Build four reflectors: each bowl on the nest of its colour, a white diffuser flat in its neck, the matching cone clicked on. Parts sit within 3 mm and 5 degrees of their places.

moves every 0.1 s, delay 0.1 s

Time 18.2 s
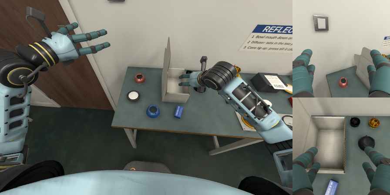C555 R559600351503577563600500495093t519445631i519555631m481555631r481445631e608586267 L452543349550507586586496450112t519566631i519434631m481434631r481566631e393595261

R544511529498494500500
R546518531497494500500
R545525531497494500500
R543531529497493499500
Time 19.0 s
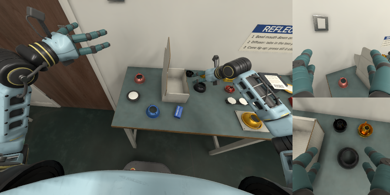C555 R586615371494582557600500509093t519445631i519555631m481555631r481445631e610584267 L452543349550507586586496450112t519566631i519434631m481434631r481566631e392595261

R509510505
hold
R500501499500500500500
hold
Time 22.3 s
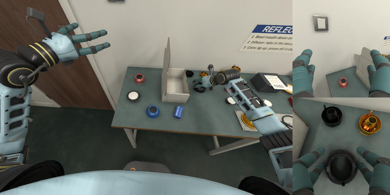C555 R590632376493582556599500512064t519460631i519540631m481543631r481457631e606587269 L452543349550507586586496450112t519566631i519434631m481434631r481566631e393595261

hold
Rm500495500r500507500
R500498499
R502490499m500494500r500507500
R506482499500501500500r500508500
R514476500500506500500m500493500
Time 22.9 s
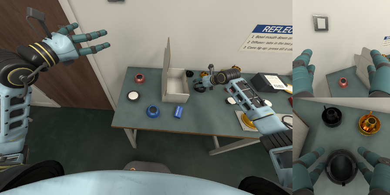C555 R590631376493582556599500512065t519459631i519540631m481543631r481457631e606587269 L452543349550507586586496450112t519566631i519434631m481434631r481566631e393595261

R523476501500512500500r500508500
R531477501500517500500m500492500r500509500
R539479500500520500500
R547481493500522500500m500491500
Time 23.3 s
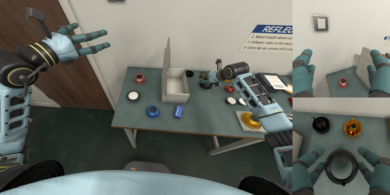C555 R600622377503582556600500495065t519459631i519540631m481543631r481458631e608584270 L452543349550507586586496450112t519566631i519434631m481434631r481566631e393595261

R553484487500522500500r500510499
R549488482500522500500m500490500
R542492481500522500500e511493489
R535494481500523499500m500489500e509494491
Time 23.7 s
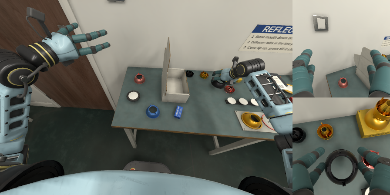C555 R616618373515583554596500472065t519459631i519541631m481543631r481458631e611582267 L452543349550507586586496450112t519566631i519434631m481434631r481566631e392595261

R534496481500523499500r500510500
R535497479500523499500m500488500r500511500
R536498477500523500500
R537498474500523500500m500488500
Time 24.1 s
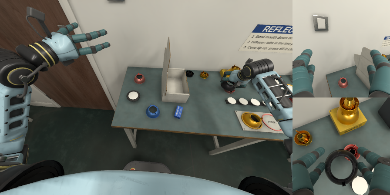C555 R630616365531582547583500444065t519459631i519541631m481543631r481458631e614580263 L452543349550507586586496450112t519566631i519434631m481434631r481566631e392595261

R538499472500523500500m500487500
R539499472500524499500r500512499
R537499471499524499500m500487499r500513499
R536499472500523499500
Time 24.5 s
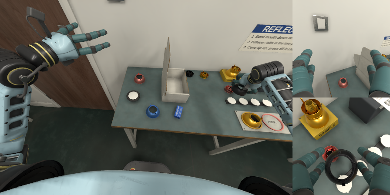C555 R643616355543582537564500423065t519459631i519541631m481542631r481458631e617578259 L452543349550507586586496450112t519566631i519434631m481434631r481566631e392595261

R533499472500523500500m500486499e505494495
R531499472500523500500r500514499
R530499472500523500500
R533499468499523500500
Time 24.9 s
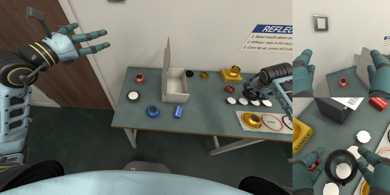C555 R653616347551582525544500410065t519459631i519541631m481542631r481458631e618577257 L452543349550507586586496450112t519566631i519434631m481434631r481566631e392595261

R537499463499523500500m500485499r500515499
R539499458499523500500
R537499455500523499500m500485498
R535499455500523499500r500516499
